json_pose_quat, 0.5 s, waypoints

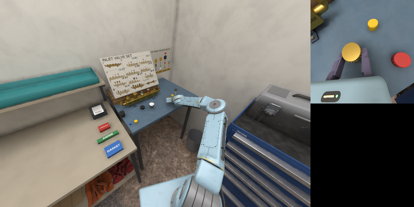R 806 -186 852, 85 -3 -53, -4 -100 0, 40. Head -13 38. Camera 24 165 1460, 76 -18 -62, -23 -97 0
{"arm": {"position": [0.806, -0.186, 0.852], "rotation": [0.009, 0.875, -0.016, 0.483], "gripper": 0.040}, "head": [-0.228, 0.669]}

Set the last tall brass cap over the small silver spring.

{"arm": {"position": [0.831, -0.113, 0.900], "rotation": [-0.012, 0.875, 0.022, 0.483], "gripper": 0.031}, "head": [-0.228, 0.666]}
